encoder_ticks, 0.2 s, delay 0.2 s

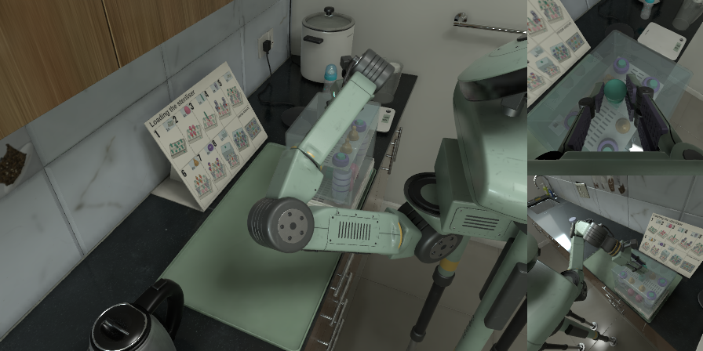R joints -35 107 36 132 70 82 -47, 457 -277 1151, 28 -63 -72, -91 -42 1, 32. Torso joints 616. Base. Camera 407 678 1701, 20 -75 -64, -97 -24 -2
1646,3268,2462,3549,2845,2981,1513,32,616,0,0,2048

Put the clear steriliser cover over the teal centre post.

1644,3262,2469,3558,2847,2976,1509,20,616,0,0,2048
